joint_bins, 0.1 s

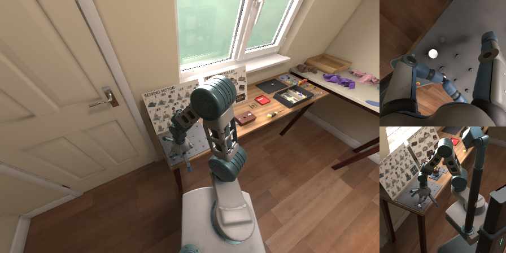R joints -5 -44 16 140 0 25 113, 393 210 776, 0 0 -100, 44 -90 0, 6, tips 0 -12 128, 111 0 148, 0 12 128, -116 0 145. Torso joints 530. Base. Head -1 50. Camera 17 162 1497, 64 -1 -77, -1 -100 0

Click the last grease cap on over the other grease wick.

128 128 128 128 128 128 128 0 128 128 128 126 128 129 128 127 127 131 128 130 128 128 128 128 128 128
